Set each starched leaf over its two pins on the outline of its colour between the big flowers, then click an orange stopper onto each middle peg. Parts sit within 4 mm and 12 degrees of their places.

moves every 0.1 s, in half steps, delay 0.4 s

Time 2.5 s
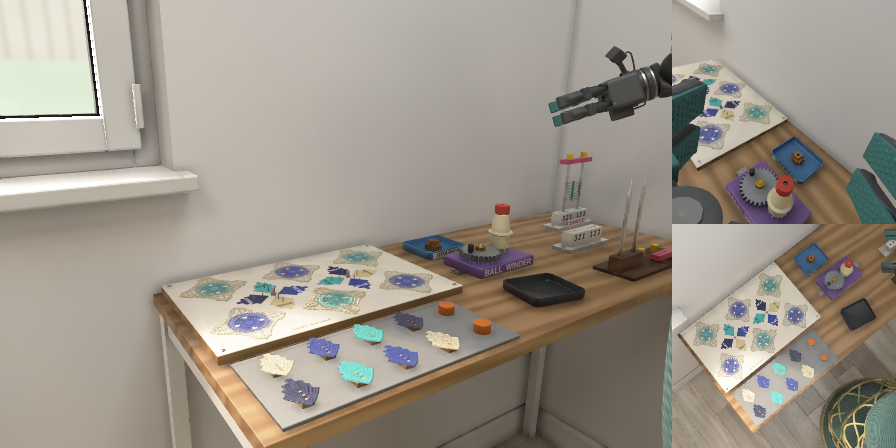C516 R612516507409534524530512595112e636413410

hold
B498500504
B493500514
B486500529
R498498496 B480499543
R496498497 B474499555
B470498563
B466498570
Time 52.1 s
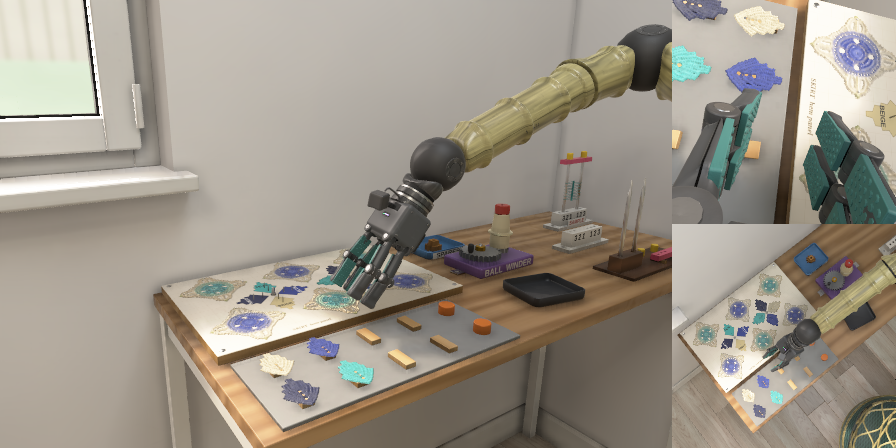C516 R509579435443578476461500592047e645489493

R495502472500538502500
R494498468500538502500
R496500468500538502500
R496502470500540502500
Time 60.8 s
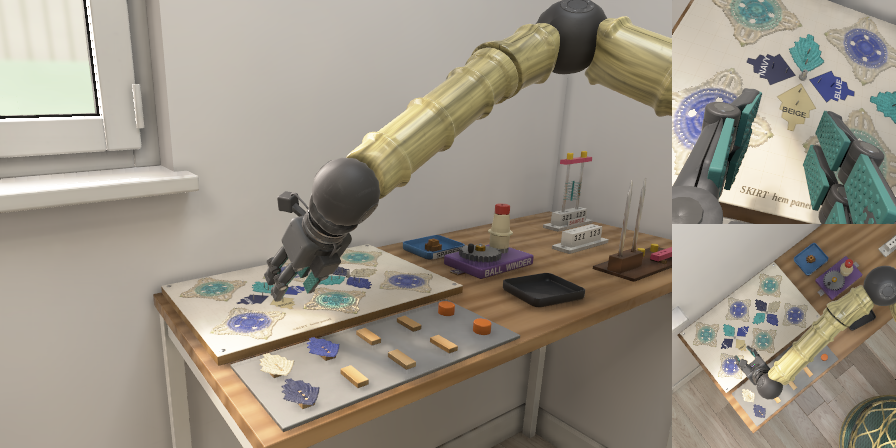C516 R485579439464574557585500553047e596483466

R510512483
R505508491
hold
R500502498
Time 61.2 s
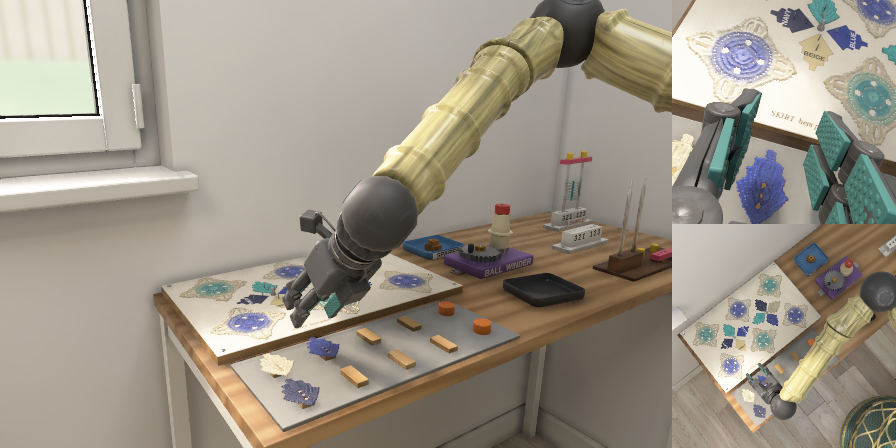C516 R493582423464574557585500553047e592482461

hold
hold
R500510500
R500522500
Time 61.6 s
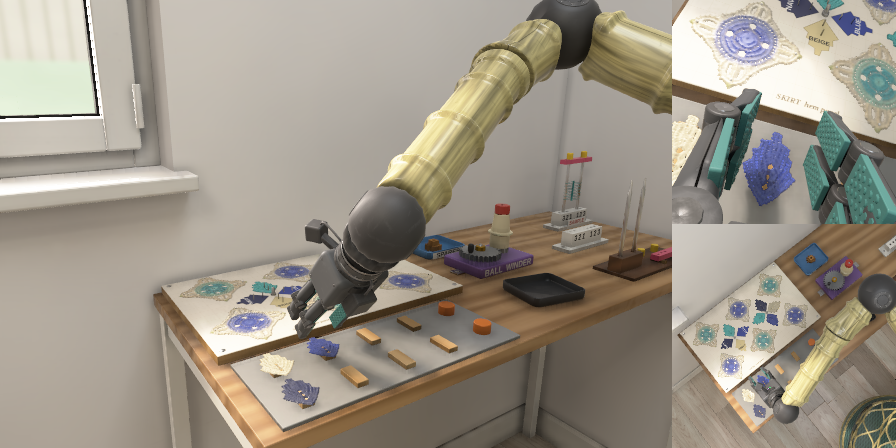C516 R495583420464574557585500553047e591482460

R500522500
R500516500
R500508500
R500504500
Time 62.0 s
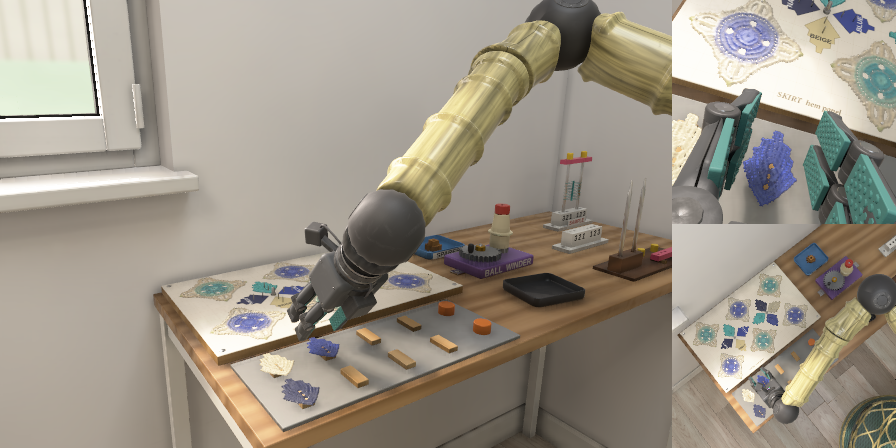C516 R495585420464574557585500553047e590483460

R500502498
R500502498498500498484
R500500500
R500500500500500500500
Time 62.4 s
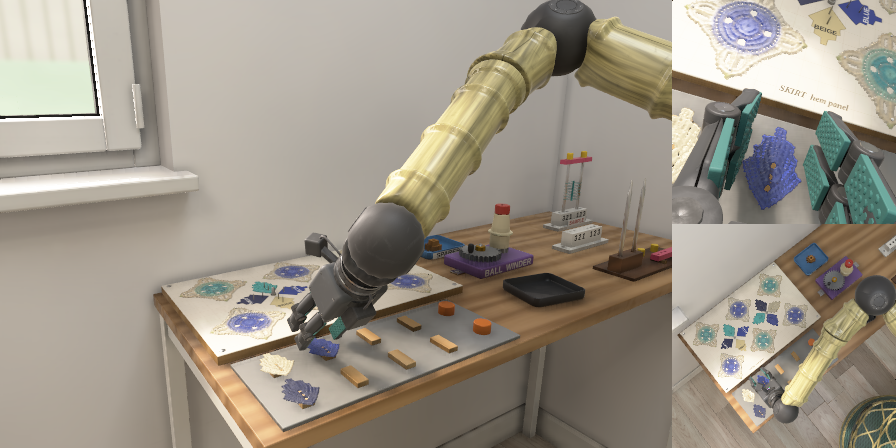C516 R494588421464574557585500553047e589485460

hold
hold
hold
R499482508500508500500
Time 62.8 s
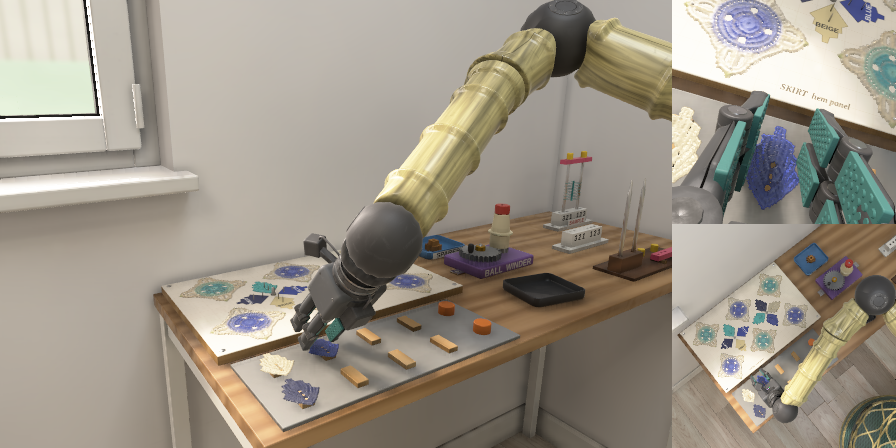C516 R494589421465575556585500553035e589485461

R498466518500516500500
R496464529500524500500
R493472537500532500500
R491480539500534500500
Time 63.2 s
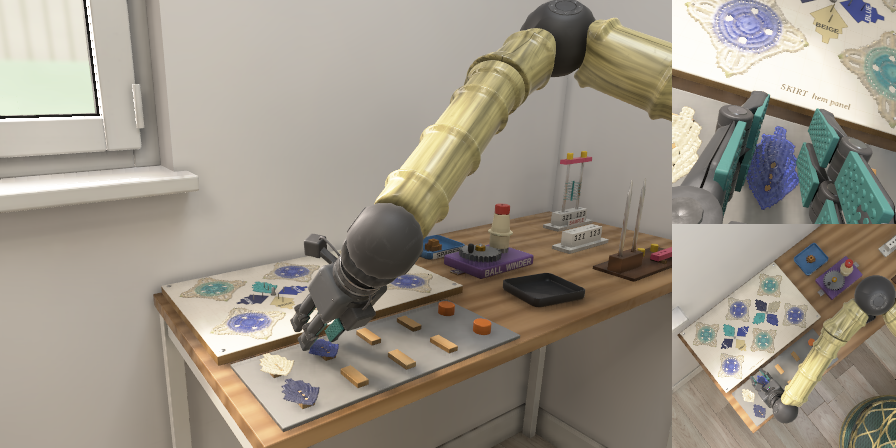C516 R494588421465575556585500553035e589485460

R491482541502536500500
R491486541502536500500
R491488541500536500500
R493492541500536500500
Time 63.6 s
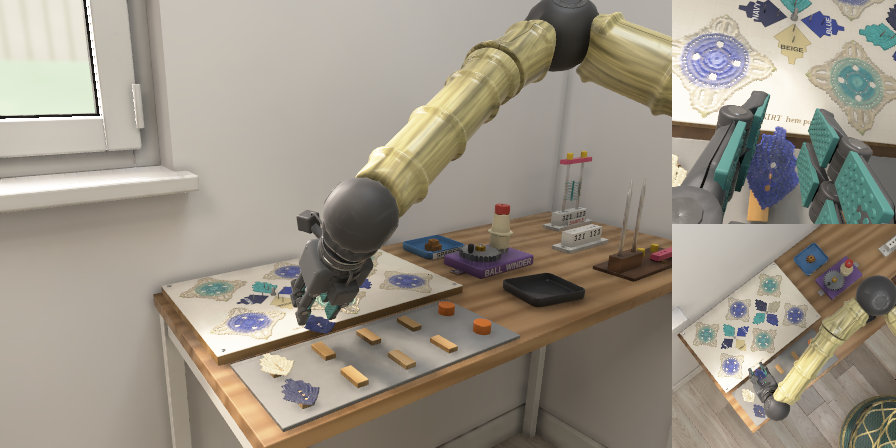C516 R493581427477575562594500535035e589483459

R493494541502536500500
R491494541502536500500
R491496541500536500500
R491496539500536502500
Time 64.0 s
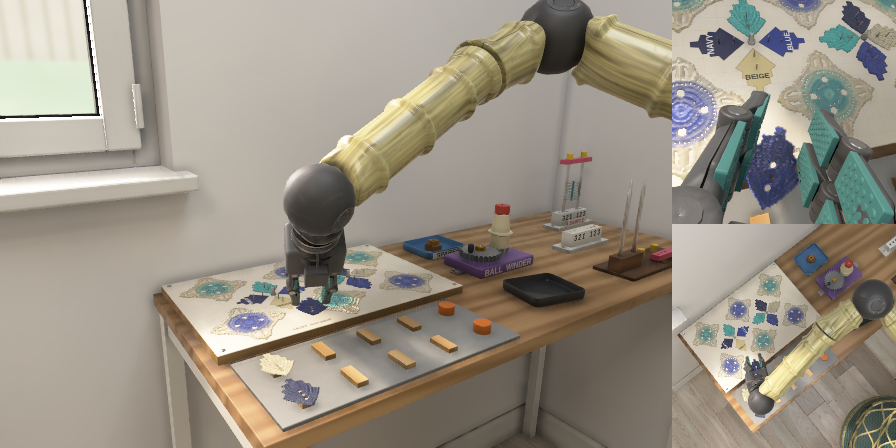C516 R491579437495575566600500508035e587484457

R491496539502536502500
R493498539502534500500e483528496
R493500539500534500500e483528496
R493502543500536500500e480514484
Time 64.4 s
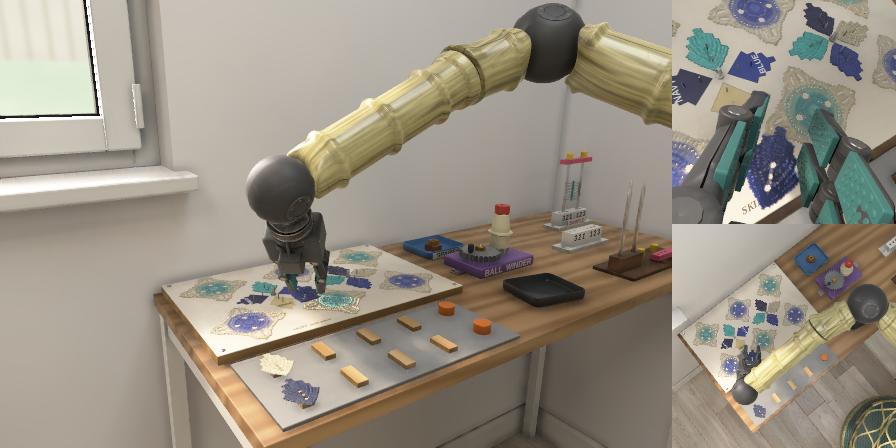C516 R490578446513575565598500480035e583488456

R491504541500536500500e474502471
R491504537502534500500e474502467
R491504539502536500500e472508467
R493506541500536500500e470514469
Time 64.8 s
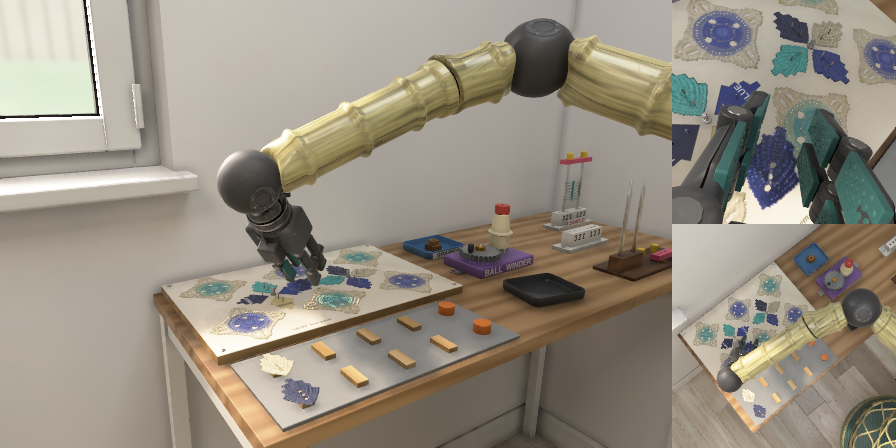C516 R488577455530575559589500455035e579493454

R491508539500534500500e472518469
R492512535502530502500e470522471
R494514529502526502500e475524477
R495516523500520500500e480528484
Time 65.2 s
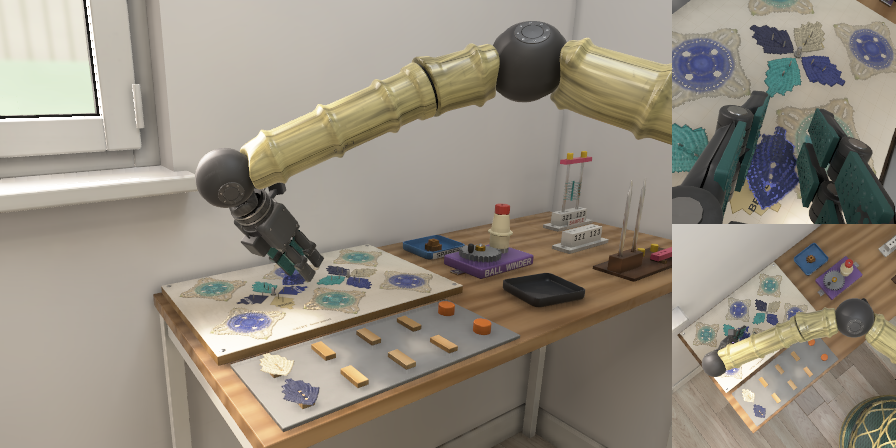C516 R486579464545575549573500432035e574495448

R496516515500514500500
R499514508502508500500
R500508504
R500502500
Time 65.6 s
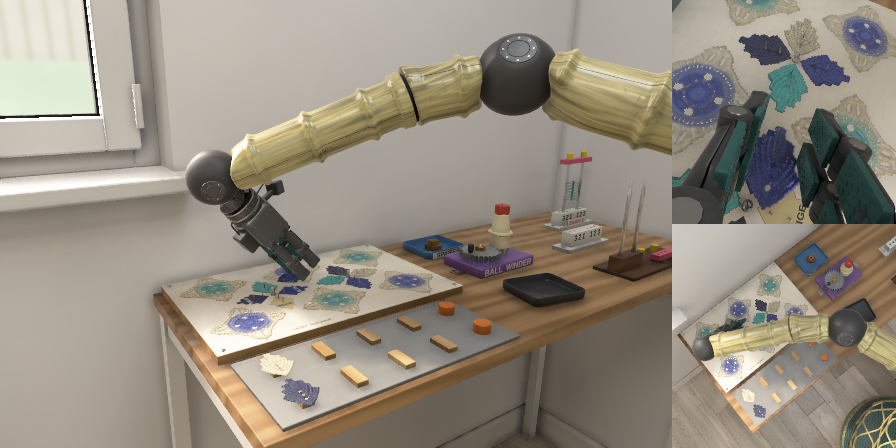C516 R485581471554575538557500418035e568499442

hold
hold
hold
R502502498498500500500
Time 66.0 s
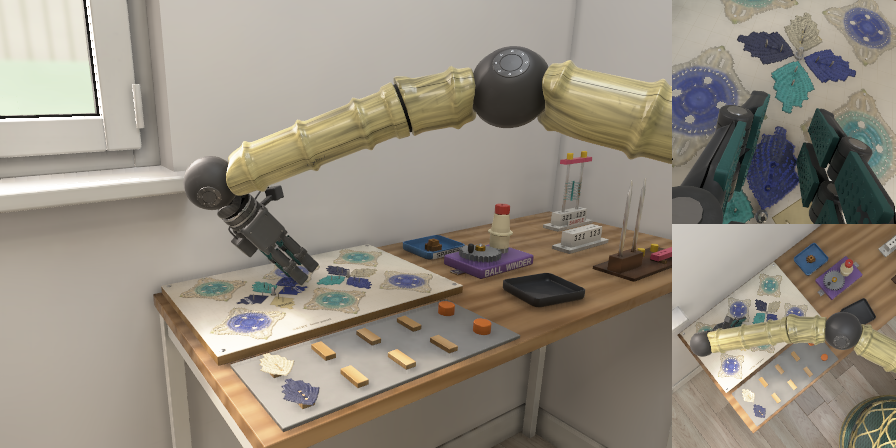C516 R484584473557575535552500415035e565504441

R501506496
R502508498
R500508500
R500510500
R500510498
R500510498
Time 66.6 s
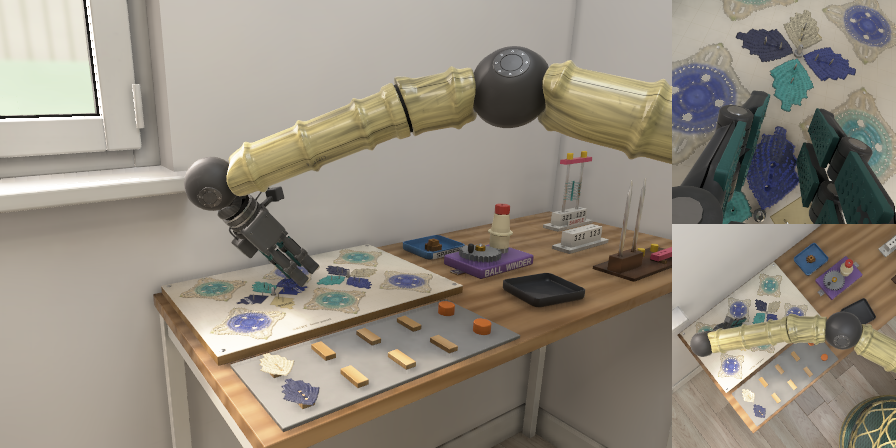C516 R484584472556575535552500415035e566504441

R500510500
hold
hold
hold
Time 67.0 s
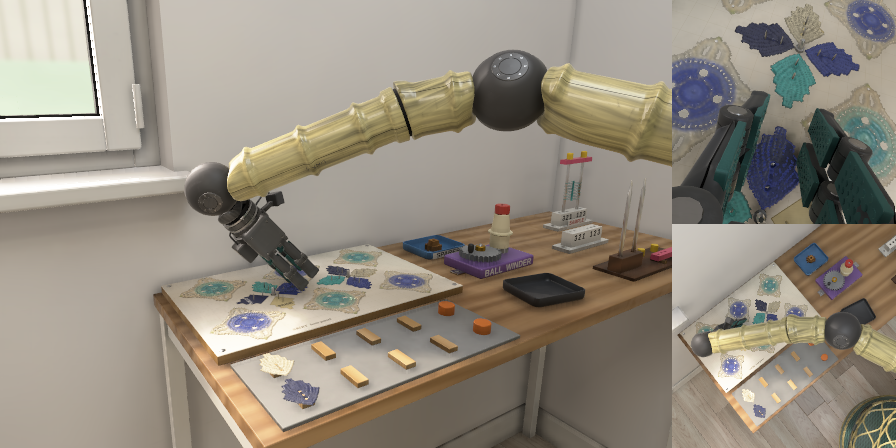C516 R484586472556575534552500415035e565505441

hold
R500500500500500500512
hold
hold
hold
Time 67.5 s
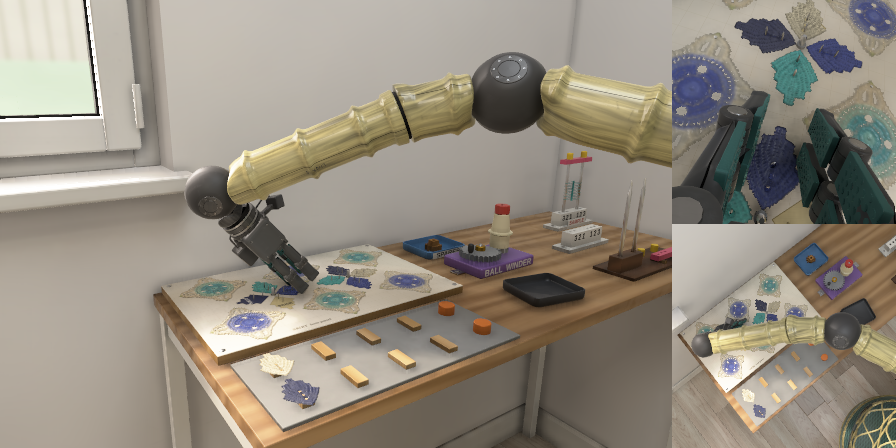C516 R484588472556575535552500415035e565506441

R501492492500498500500
R502476482500490500500
R502466468500480500500
R504468451500472500500
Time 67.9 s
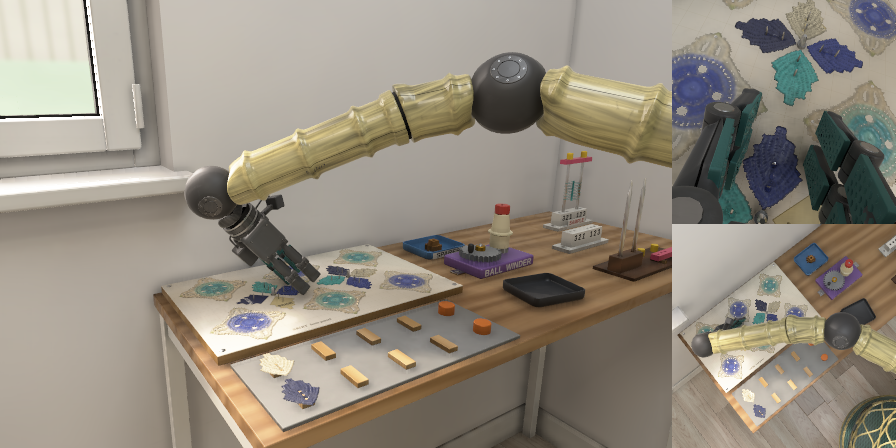C516 R484588472556575535552500415047e565506441

R505476441500468500500
R505482439500466500500
R504486437500464500500
R502490437500464500500
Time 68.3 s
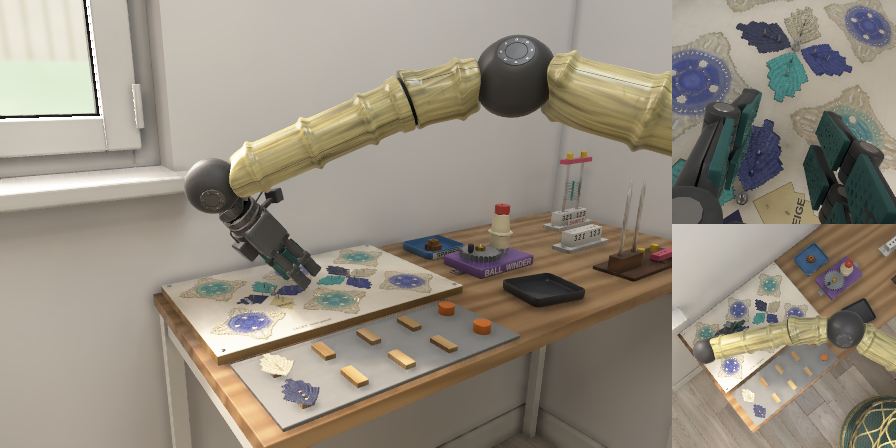C516 R485583467552575540561500421047e567500441

R502492437500464500500
R504494437500464498500
R504494437500464498500
R502496437498466500500
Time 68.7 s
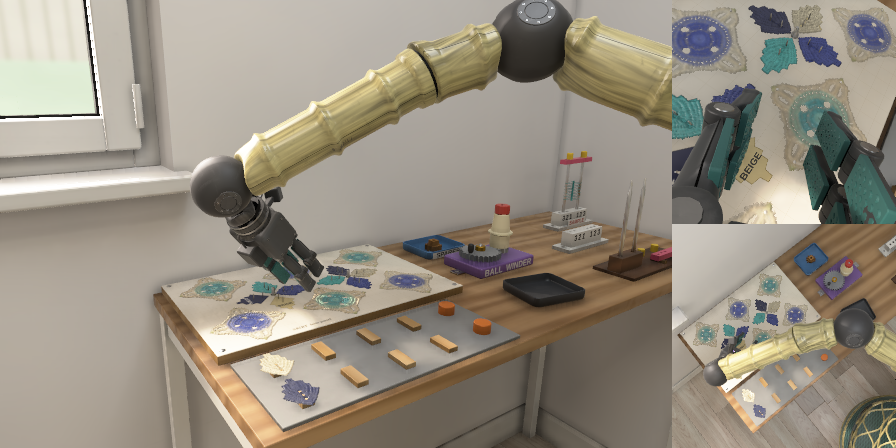C516 R485580455541575552578500437047e570487439

R502498437498466500500
R504500437500464500500
R502498437500464500500
R502500437500464500500
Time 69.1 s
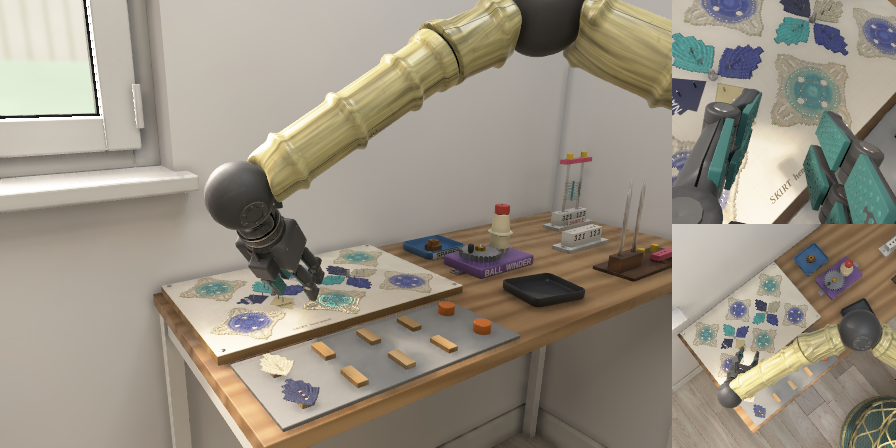C516 R486579440524574562593500464047e573479435

R502502437500464500500
R504502437498464500500
R504504437498464500500
R502504437500464500500
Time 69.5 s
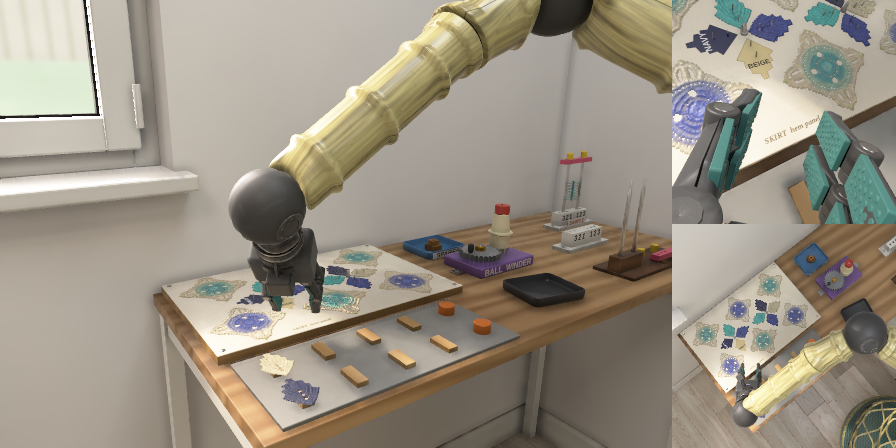C516 R486578426506574567600500490047e574472432

R502506435500464500500
R504508435500464500500
R505508439500466500500
R504510447500470500500
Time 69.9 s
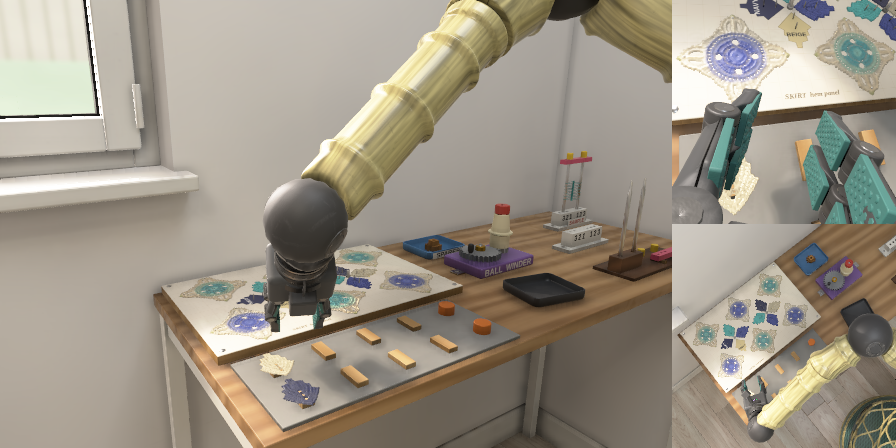C516 R487579414490574566599501514047e576467429

R501512458498476498500
R500512470498482498500
R502510480500488500500
R501508490
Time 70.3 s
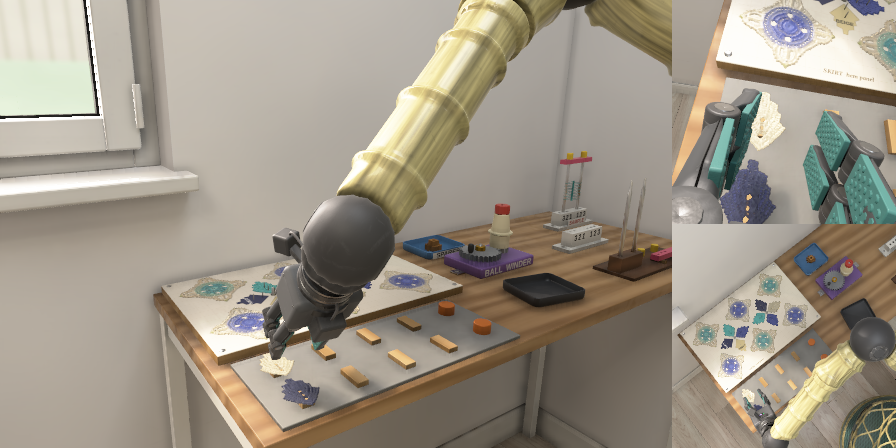C516 R488581399471574561590500543047e576465426

R500504496
hold
hold
hold
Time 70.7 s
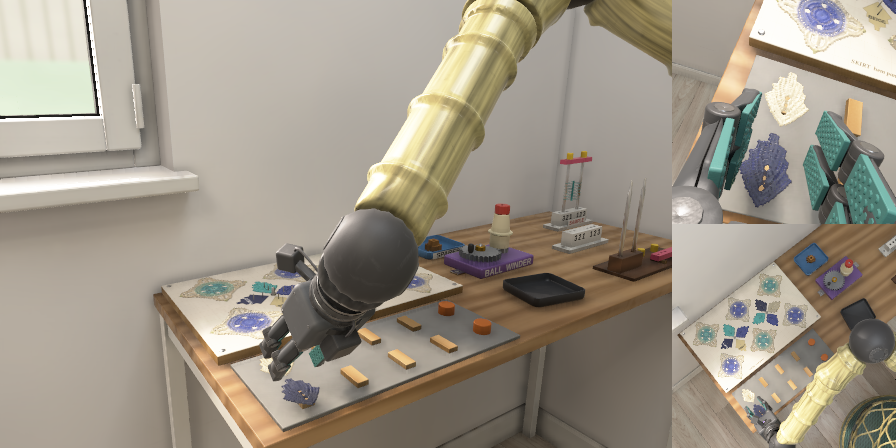C516 R488583393464574557585500553047e576464425

hold
R500510500
R500520500498502500500
R500522498
R500516500
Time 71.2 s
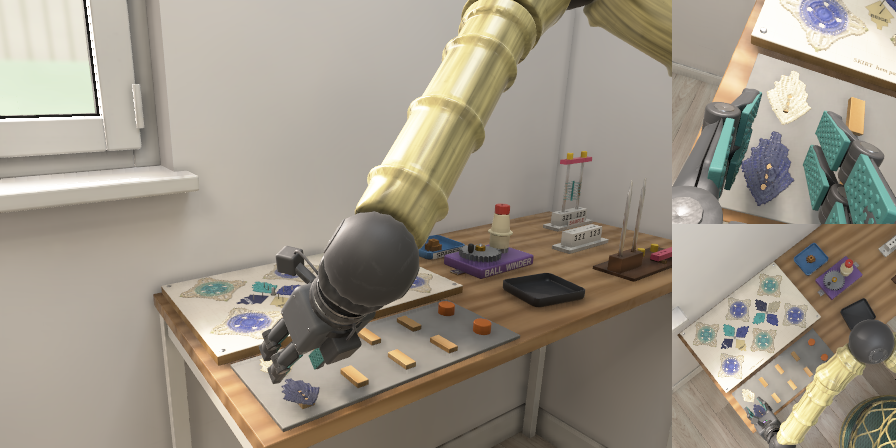C516 R488584393464574557585500553047e575465424

R500510500
hold
R500502500
R500500500500500500485
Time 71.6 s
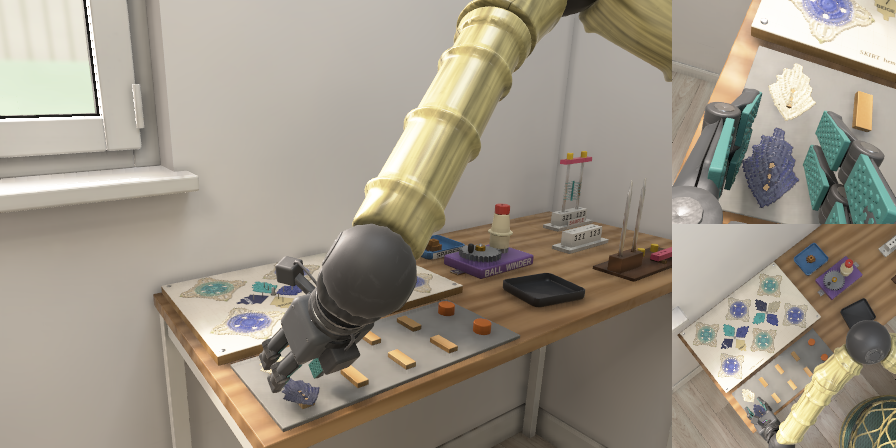C516 R488587393465575556585500553047e574467424

hold
hold
hold
hold
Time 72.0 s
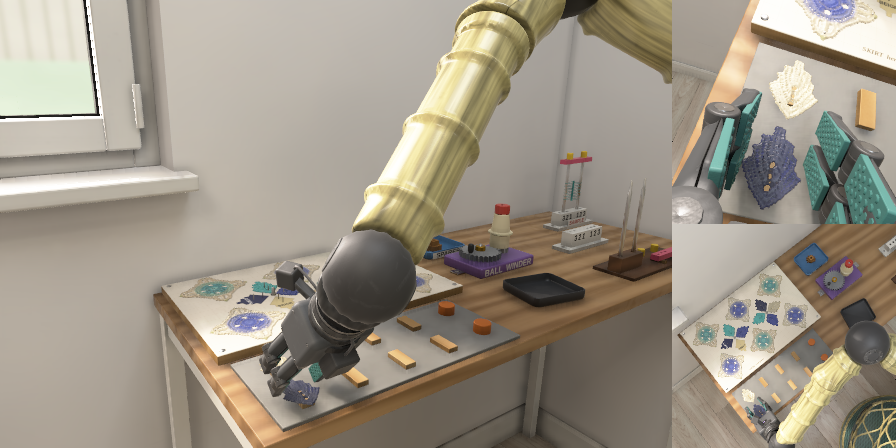C516 R488588393465575556585501553047e573468424

R500500500500500500497
R500500498500500500497
R500500498500500500497
R500500500502500500497
hold
R500498502500500500497
R497484510500494500497
R493468521500486500497
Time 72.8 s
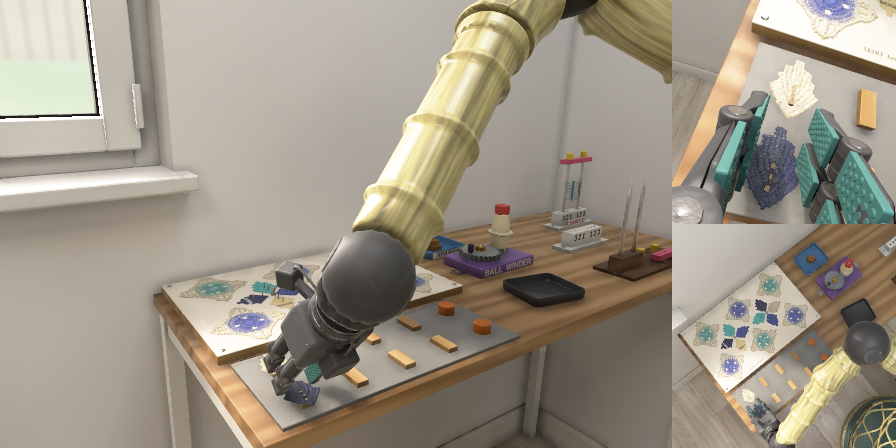C516 R488588392465575556585501553034e573468424

R486464534500476500500
R481472545500468500500
R478478553498464500500
R478482553498464500500
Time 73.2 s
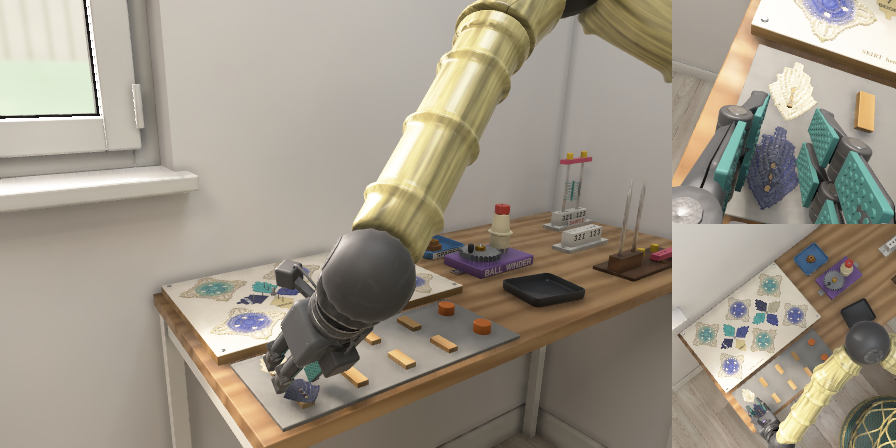C516 R487587393464574556584500554034e574467425

R480488551500464500500
R480490551500464502500
R478492553500462502500
R478492553498462500500
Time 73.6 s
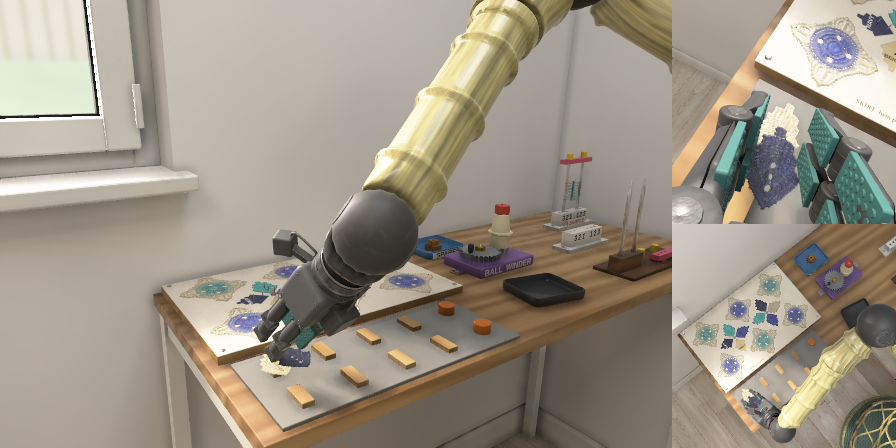C516 R483581403453575547571500571034e583463436

R478494553498464500500
R478496551500464500500
R480498551500464500500
R480498553500464500500
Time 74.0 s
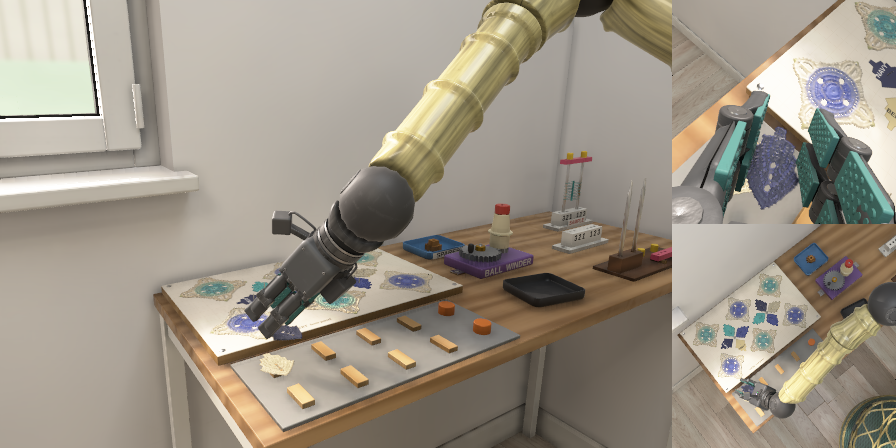C516 R479578414441574533548500588034e593464449

R480498553500464500500
R482500551500466500500
R483500542500470500500
R484500534500474500500e514532533
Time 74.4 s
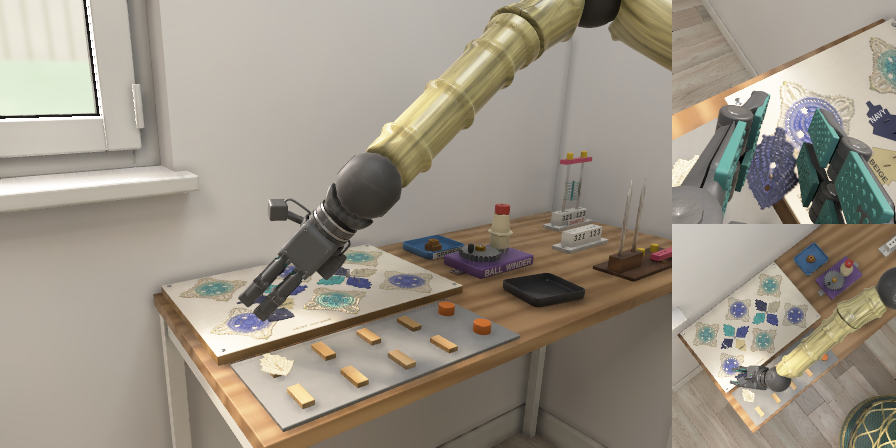C516 R474578425435575515523500597034e602467459

R484500532500476500500e529580575
R485504538500474500500e538620598
R485504544500470500500
R483506544500468502500
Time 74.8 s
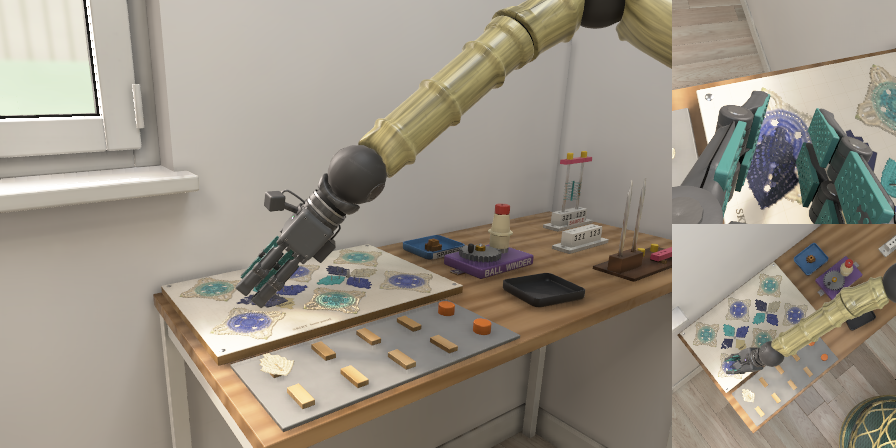C516 R470577436433574498498500600034e605467462

R480506547500464502500
R480510549500466502500
R484514546498470502500
R488516534500474500500
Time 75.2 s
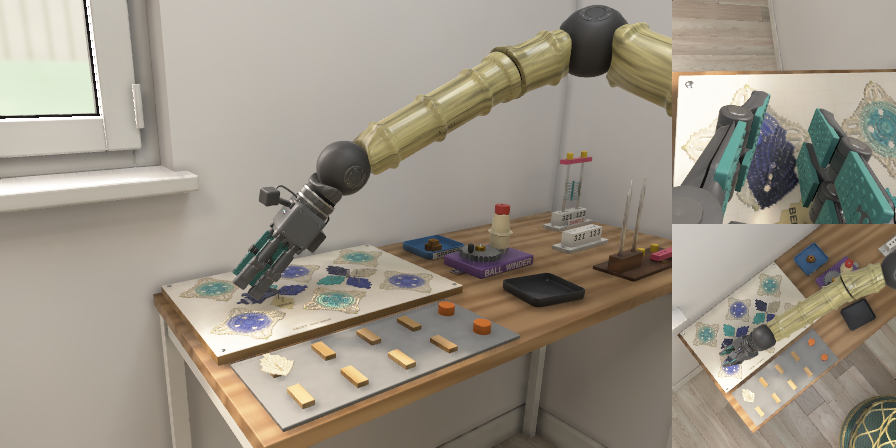C516 R467578445436575486478500598034e612488479

R491516523500480500500
R492514513500488502497
R497512506500496502497
R500506500502500500497
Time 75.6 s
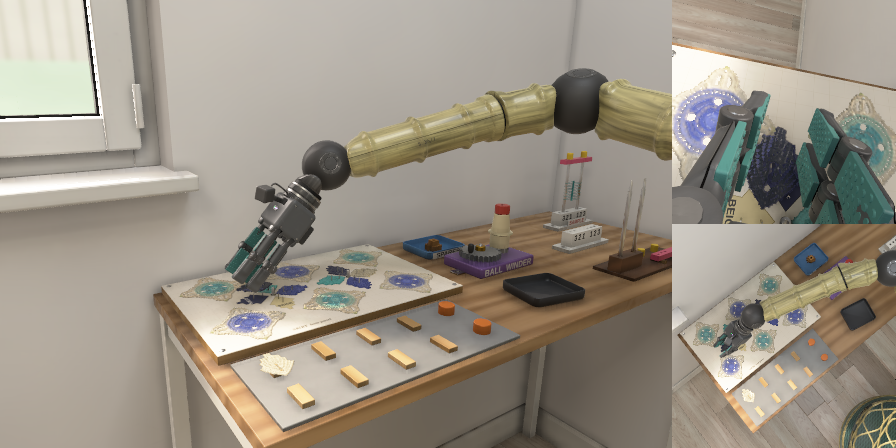C516 R463580455440574470455501589034e614512488

R500502498502500500497
R500498498500500500497
R500500500500500500497
hold
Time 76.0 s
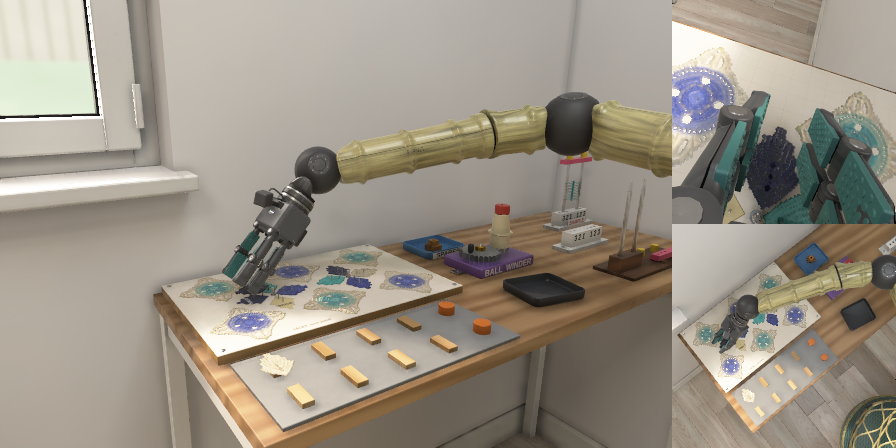C516 R462584459444574464446501584034e612521489

hold
hold
R502502498
R502506498500502498500
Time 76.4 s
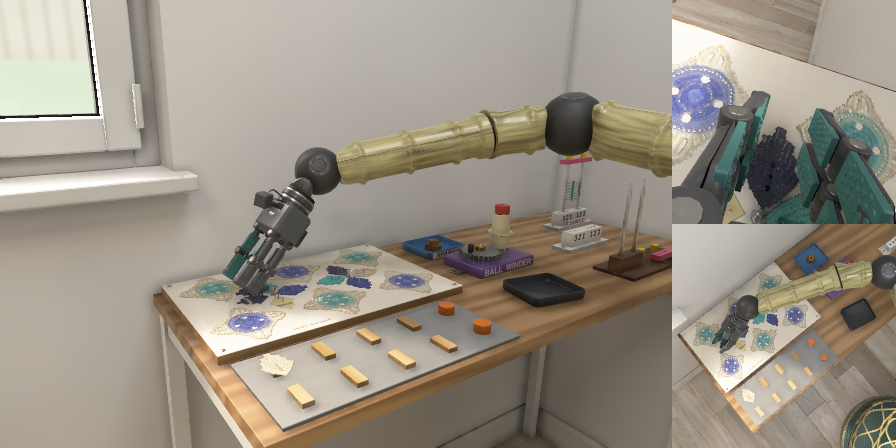C516 R462584459444574464446500584034e612520488

R502508498
R500508498
R500510500
R500512500
R500510498
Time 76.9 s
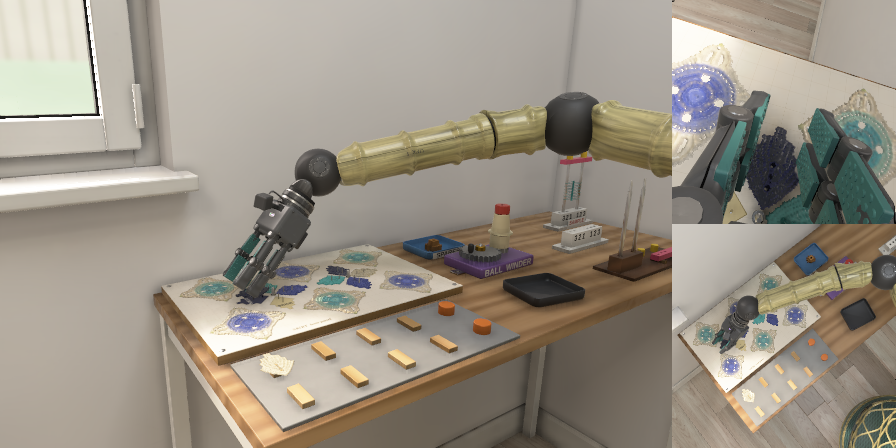C516 R462585459444575464447501585034e612520488

R500508498
R500504500
R500502500
hold
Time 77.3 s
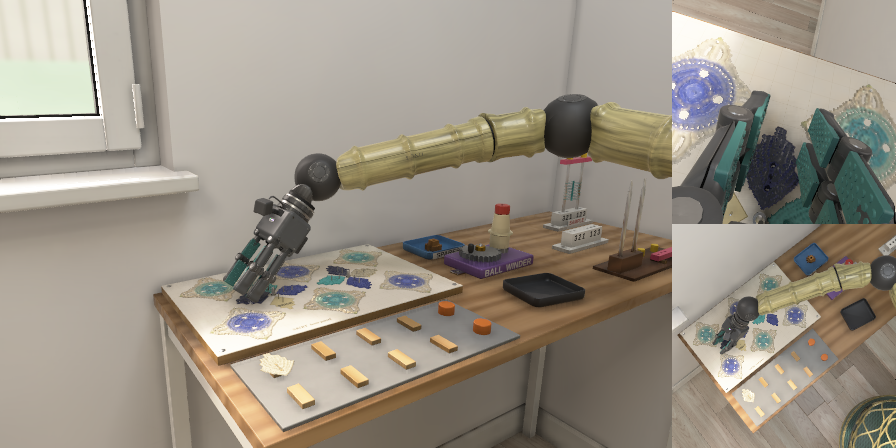C516 R462587459444575464447501585034e612521488

hold
R500502500500500500512
hold
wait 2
R501490494500504500500
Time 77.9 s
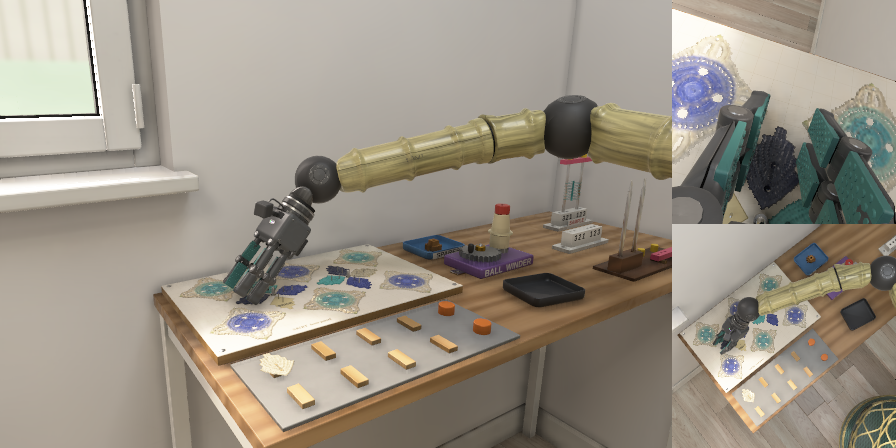C516 R462588459444575465447501585034e612522488

R502474488500510500500
R505466477502518498500
R510470469502528498500
R511476460502534498500
